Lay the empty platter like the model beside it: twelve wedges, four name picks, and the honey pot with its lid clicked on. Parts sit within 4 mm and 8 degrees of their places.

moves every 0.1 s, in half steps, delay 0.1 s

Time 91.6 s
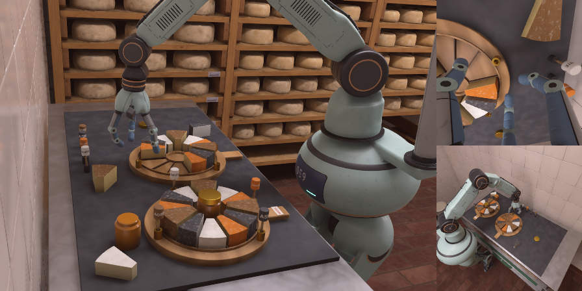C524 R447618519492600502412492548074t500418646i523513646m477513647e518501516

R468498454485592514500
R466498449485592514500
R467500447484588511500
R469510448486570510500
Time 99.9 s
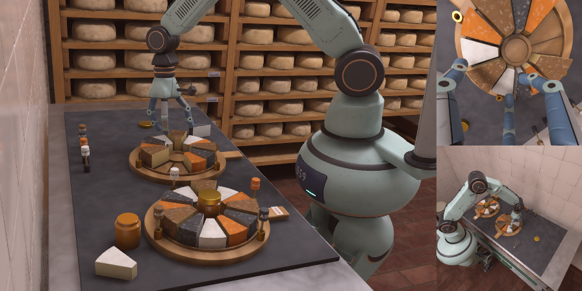C524 R471616548507599490414501449074t500418646i523513647m477513646e525494533

R547502612511516506500
R547504614511514506500
R548506610509512504500
R536522584506508503500
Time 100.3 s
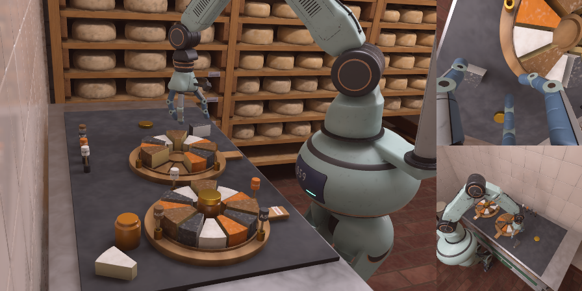C524 R481617573501600497408500460074t500418646i523513647m477513646e531492543

R523536555504506501500
R509526528
R503510509502500500500
hold
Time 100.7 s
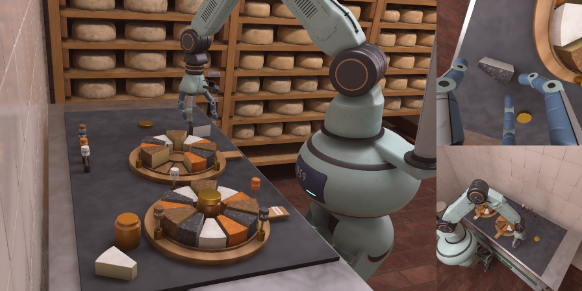C524 R487622587500600499406500465074t500418646i523513647m477513646e531495551

hold
R498520500
R498538500500502500500
R500542500
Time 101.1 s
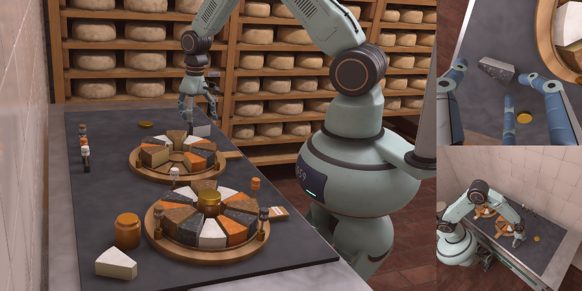C524 R487624587500600500407500464074t500418646i523513647m477513646e530496551

R500532500
R500518498
hold
hold
